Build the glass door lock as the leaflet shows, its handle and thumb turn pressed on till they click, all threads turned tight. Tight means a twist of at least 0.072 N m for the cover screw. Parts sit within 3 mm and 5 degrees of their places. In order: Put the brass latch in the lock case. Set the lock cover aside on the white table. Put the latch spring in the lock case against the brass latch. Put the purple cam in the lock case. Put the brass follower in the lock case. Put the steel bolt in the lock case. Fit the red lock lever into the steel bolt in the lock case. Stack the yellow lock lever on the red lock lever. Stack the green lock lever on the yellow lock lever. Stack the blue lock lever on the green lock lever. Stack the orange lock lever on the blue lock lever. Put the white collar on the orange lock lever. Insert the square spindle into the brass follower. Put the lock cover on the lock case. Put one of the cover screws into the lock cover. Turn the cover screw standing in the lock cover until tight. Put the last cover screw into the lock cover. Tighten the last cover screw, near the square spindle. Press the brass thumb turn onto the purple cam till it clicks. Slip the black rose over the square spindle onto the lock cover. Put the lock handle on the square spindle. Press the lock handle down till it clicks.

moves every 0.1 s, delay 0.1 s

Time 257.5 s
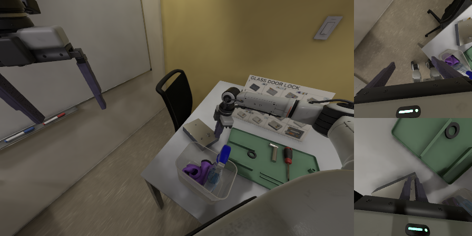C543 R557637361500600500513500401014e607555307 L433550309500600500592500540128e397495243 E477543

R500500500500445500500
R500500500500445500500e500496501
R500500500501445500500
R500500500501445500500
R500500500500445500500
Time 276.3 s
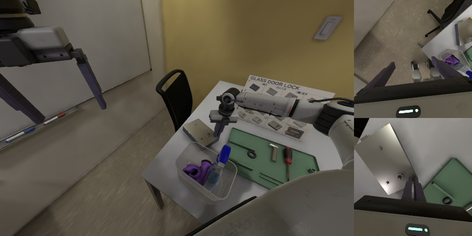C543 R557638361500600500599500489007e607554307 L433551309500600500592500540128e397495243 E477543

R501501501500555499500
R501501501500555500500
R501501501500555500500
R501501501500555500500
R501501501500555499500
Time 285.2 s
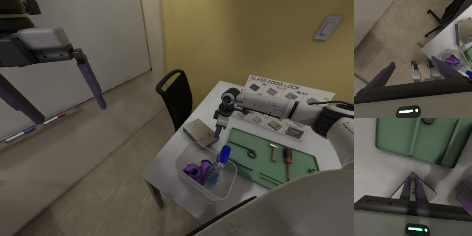C543 R557638361500600500463500407013e607556307 L433551309500600500592500540128e397495243 E477543

R500501501500446500500
R500500500501445500500
R500500499501444500500
R500500500500444500500
R500500500500445500500
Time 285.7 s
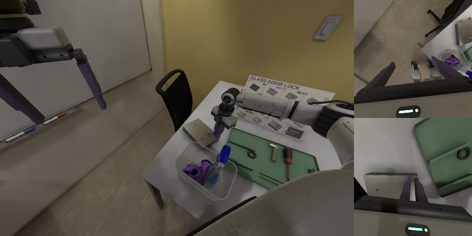C543 R557638361500600500554500416013e607555307 L433551309500600500592500540128e397495243 E477543

R500500500500445500500
R501500500501444500500
R500500500501444500500e501494501
R500500500500444500500
R500499500500445500500
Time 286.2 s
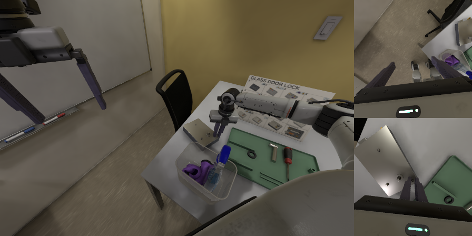C543 R557638361500600500600500504013e607554307 L433551309500600500592500540128e397495243 E477543

R500500500500445500500
R500500500500444500500
R500500500500444500500
R500500500500445500500
R500500500500445500500
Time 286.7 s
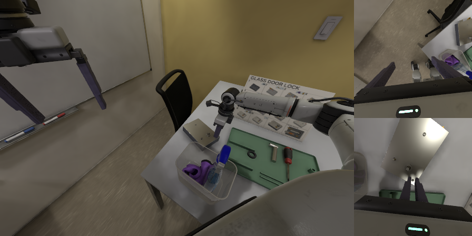C543 R557638361500600500547500588013e607553307 L433551309500600500592500540128e397495243 E477543

R500500500500444500500
R500500500500444500500
R500500500500445500500
R500500500500445500500
R500500500500444500500e500496501
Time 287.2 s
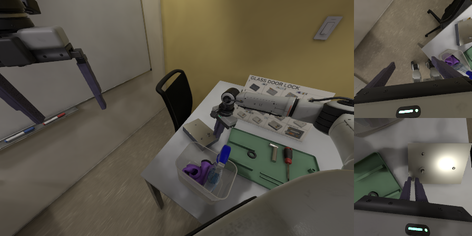C543 R557638361500600500448500585013e607553308 L433551309500600500592500540128e397495243 E477543

R500500500500444500500
R500500500500450500487
R500500500500470500500
hold
R500500500500498500500
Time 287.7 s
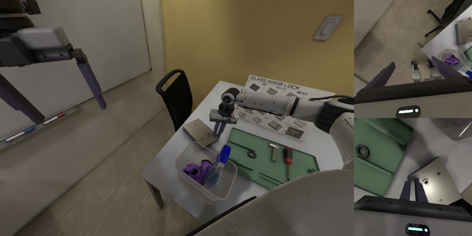C543 R557638361500600500401500513013e607552308 L433551309500600500592500540128e397495243 E477543

hold
hold
R500500500500506500500
R500500500500525500500
R500500500500544500500
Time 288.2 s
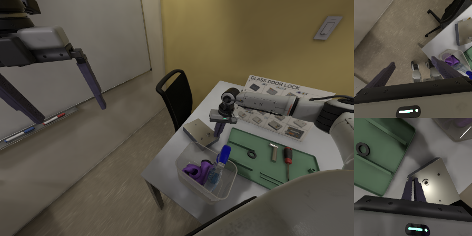C543 R557638361500600500401500515007e607552308 L433551309500600500592500540128e397495243 E477543

R500500500500552500500
R500500500500553500500
R500500500500553500500
R500500500500553500500e499499501
R500500500500553500500
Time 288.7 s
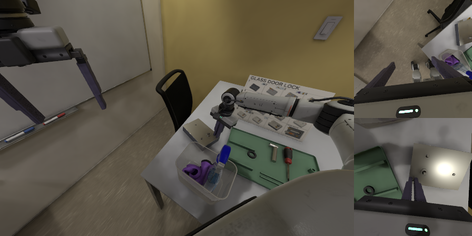C543 R557638361500600500451500587007e607553307 L433551309500600500592500540128e397495243 E477543

R500500500500553500500
R500501500500554500500
R500501501500554500500
R500501501500553500500
R500501501500553500500
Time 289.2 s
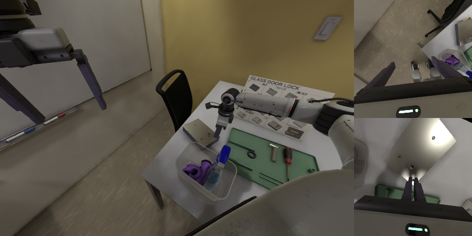C543 R557638361500600500547500588007e607554307 L433551309500600500592500540128e397495244 E477543

R500501501500553500500
R500501501500548500500
R500501501500529500500e501497500
R500501501500510500500
hold
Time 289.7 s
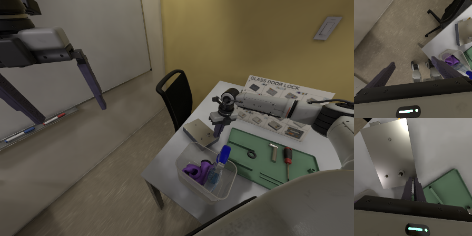C543 R557638361500600500597500523007e606554307 L433551309500600500592500540128e397495244 E477543

hold
hold
hold
R500500501
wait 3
R500500501501502500500
R500500501501507500500
R500500500500512500500
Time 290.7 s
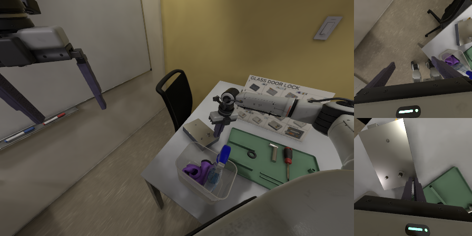C543 R557638361500600500598500519007e606554308 L433551309500600500592500540128e397495243 E477543

R500500500500515500500
R500500500500516500500
R500500500500515500500
R500500500500515500500
R500500500500515500500
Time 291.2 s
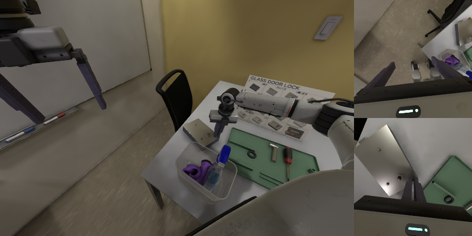C543 R557638361500600500600500492007e606554307 L433551309500600500592500540128e397495243 E477543

R500500500500515500500
R500500500500515500500
R500500500500516500500
R500500500500516500500
R501500500500515500500
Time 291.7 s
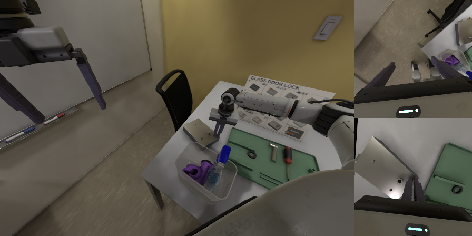C543 R557638361500600500593500463007e607554307 L433551309500600500592500540128e397495243 E477543

R501500500500515500500
R501500500500515500500
R500500500500515500500
R500500500500515500500
R500500500500515499500
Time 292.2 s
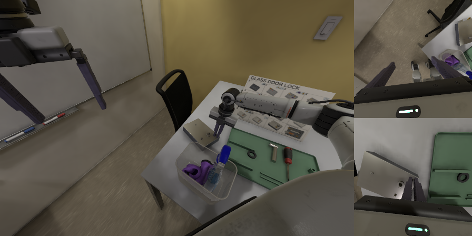C543 R557638361499600500579500438007e607555307 L433551309500600500592500540128e397495243 E477543

R501500500500514499500
R500500500500509500500
hold
R500500500500500500500
hold
hold
hold
hold
R500500500500500500510
R500500500500500500507
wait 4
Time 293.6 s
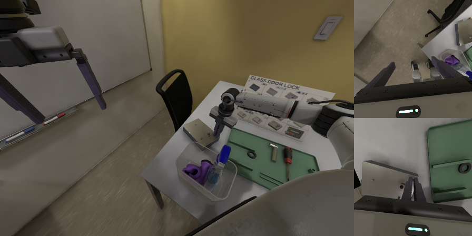C543 R557638361500600500568500426007e607555307 L433551309500600500592500540128e397495243 E477543

hold
hold
hold
hold
R500500500500493500500
R500500500500472500500
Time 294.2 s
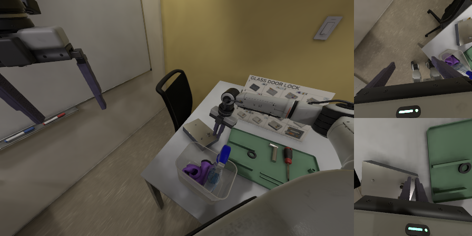C543 R557638361500600500569500427014e607555307 L433551309500600500592500540128e397495243 E477543

R500500500500453500500
R500500500500446500500
R500500500500445500500
R500500500500451500500
R500500500500471500500
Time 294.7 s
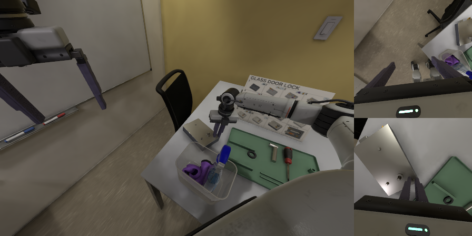C543 R557638361500600500600500506014e606555307 L433551309500600500592500540128e397495243 E477543

hold
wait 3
R500500500500500500486
hold
hold
hold
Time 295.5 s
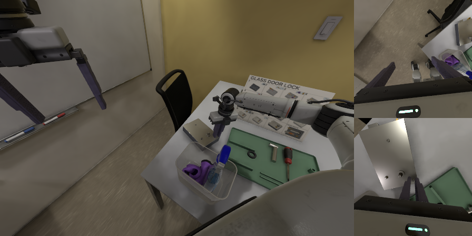C543 R557638361500600500598500522014e606555307 L433551309500600500592500540128e397495243 E477543

hold
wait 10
R500500500500501500500
R500500500500505500500
R500500500500509500500
R500500500500511500500
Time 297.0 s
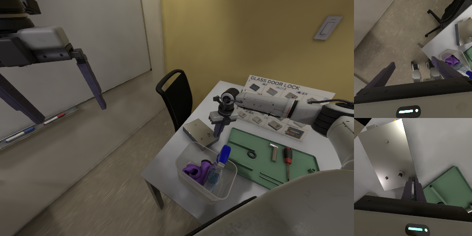C543 R557638361500600500599500517008e606555307 L433551309500600500592500540128e397495243 E477543

R500500500500511500500
R500500500500509500500
R500500500500506500500
R500500500500499500500
hold
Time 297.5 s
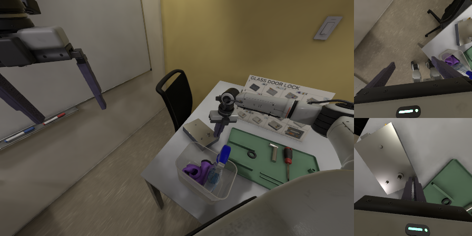C543 R557638361500600500600500502007e606555307 L433551309500600500592500540128e397495243 E477543

hold
hold
hold
R500500500500500500510
R500500500500500500507
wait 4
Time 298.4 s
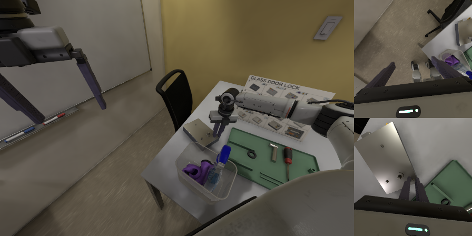C543 R557638361500600500600500505014e606555307 L433551309500600500592500540128e397495243 E477543

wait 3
R500498500500500500486
R499496501500503500500
R499497501500523500500
R500499501500545500500
R500500500500555500500
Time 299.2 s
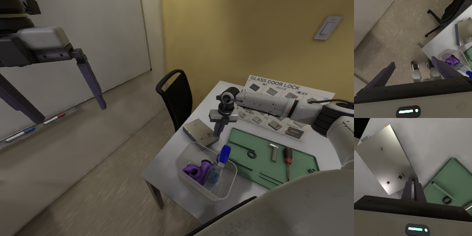C543 R556637361500600500600500490000e606555307 L433551309500600500592500540128e397495243 E477543

R500500500500553500500
R500500500500533500500
R500500500500512500500
hold
hold
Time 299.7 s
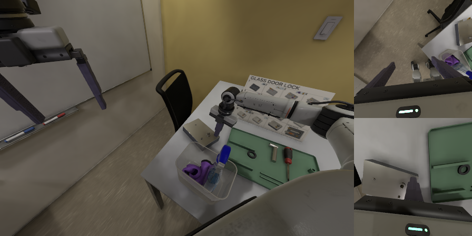C543 R557637361500600500569500428000e606556307 L433551309500600500592500540128e397495243 E477543

R500500500500499500514
hold
hold
hold
hold
hold
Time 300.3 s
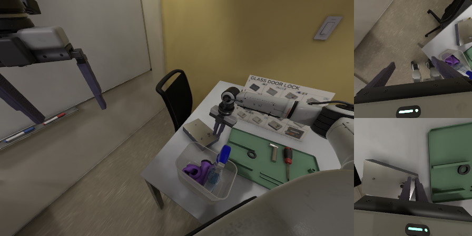C543 R557637361500600500570500428014e606556307 L433551309500600500592500540128e397495243 E477543

hold
R500502499
R500504499500500500486
hold
hold
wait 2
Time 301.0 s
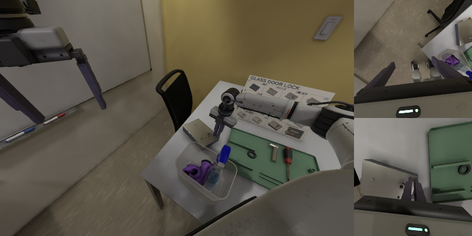C543 R557638361500600500570500428008e607556307 L433551309500600500592500540128e397495243 E477543

hold
R500500500500504500500
R500500500500522500500
R500500500500542500500
R500500500500552500500
R500500500500550500500
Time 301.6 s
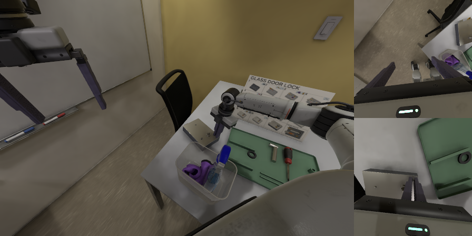C543 R557638361500600500544500410008e607557306 L433551309500600500592500540128e397495243 E477543

R500500500500532500500
R500500500500512500500
hold
hold
R500500500500500500510
R500500500500500500507
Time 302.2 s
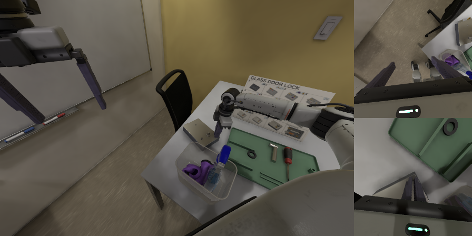C543 R557638361500600500497500400008e607557306 L433551309500600500592500540128e397495243 E477543

hold
hold
hold
R501495500
R503490498500498500500
